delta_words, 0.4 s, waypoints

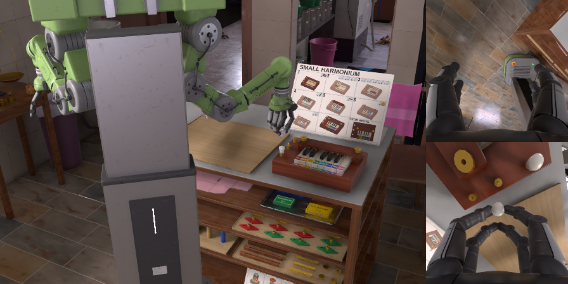R 237 813 1699, 0 100 1, -85 0 -53, 16, tips 18 -14 147, 18 18 146, -18 6 147, -18 -4 147. L -650 704 1703, 0 100 0, 99 0 16, 126, tips 18 74 147, 18 -74 147, -18 -74 147, -18 74 147. Base. Camera 1715, -2 45 89, 100 4 0

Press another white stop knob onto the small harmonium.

R right 20 down 1 near 36 cw 3 close 15t500512496i500484494m500483491r500518491 L right 0 B500500500
